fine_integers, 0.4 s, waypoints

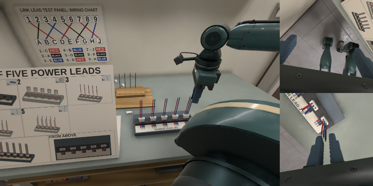R 213 -447 135, 0 0 -100, 54 -84 0, 12. L 460 233 269, 0 0 -100, 0 -100 0, 110. Base. Head -43 35. Camera 94 -60 404, 60 -55 -58, -68 -73 0
21265,-44686,13502,30135,8781,-48,1244,46043,23268,26929,31411,21,-6,11000,0,0,0,-7456,6132

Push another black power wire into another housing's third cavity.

22833,-44751,18226,30127,8771,-41,1244,46035,23284,26920,31409,19,-12,11000,-2,-2,0,-7449,6129
